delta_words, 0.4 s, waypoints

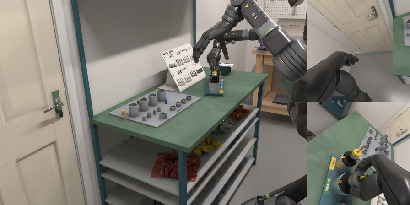R 393 514 1878, 0 100 0, -58 0 -81, 38, tips 15 19 125, 23 72 125, 7 73 125, -10 43 56, -22 42 51. L 205 245 1052, 0 100 0, 100 0 2, 96, tips 15 12 123, 21 -106 124, 4 -106 125, -13 -107 122, -28 -104 102. Base. Camera 668, -2 37 93, 100 5 0

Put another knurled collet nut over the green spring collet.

R left 3 ccw 50 open 13t500494500i500508500m500508500r500496504l500499503 L left 2 down 1 away 1 tipaway 0 B500500500
